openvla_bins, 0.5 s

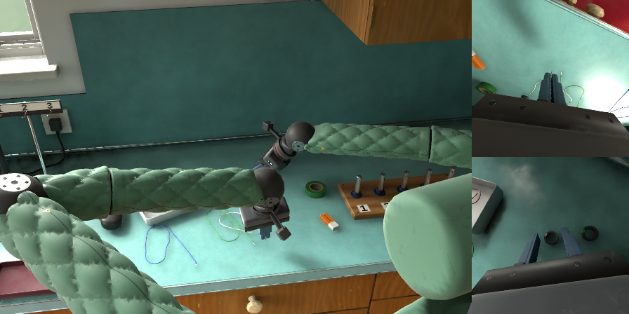R 63 38 1492, -59 46 67, 46 -50 74, 44. L 73 194 1213, 5 61 79, -97 23 -12, 2. Camera 889, -2 -83 -56

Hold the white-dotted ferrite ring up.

127 130 130 129 127 129 0 160 143 132 71 114 113 0
